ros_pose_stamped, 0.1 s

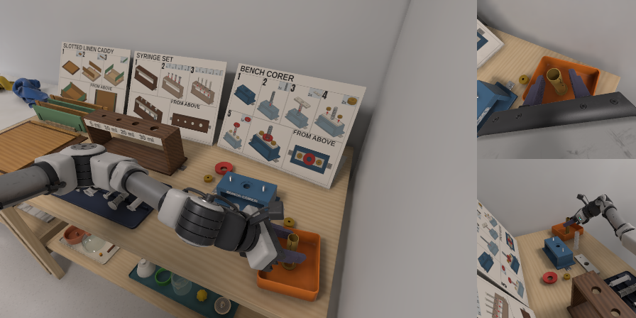R 602 -488 69, 47 -64 -61, -81 -59 0, 47. Base. Camera 272 -501 529, 74 29 -60, 36 -93 -1
pose: {position: {x: 0.6021, y: -0.4882, z: 0.0689}, orientation: {x: 0.799, y: -0.409, z: 0.394, w: 0.199}}
gripper: {position: 0.0472}
base: {forward: 0.0000, left: 0.0000, turn_left: 0.000}

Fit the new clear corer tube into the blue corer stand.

pose: {position: {x: 0.5935, y: -0.4766, z: 0.0801}, orientation: {x: 0.799, y: -0.409, z: 0.393, w: 0.200}}
